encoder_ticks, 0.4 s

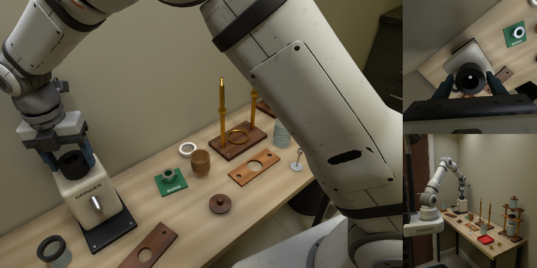R joints -45 34 89 0 57 -119, 474 416 201, 0 1 -100, -27 -96 -1, 69. Torso joints 495. Camera -11 274 608, 72 -24 -65, -37 -92 -7
1535,2436,3060,2050,2692,690,69,495

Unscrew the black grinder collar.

1535,2436,3063,2050,2689,882,69,495
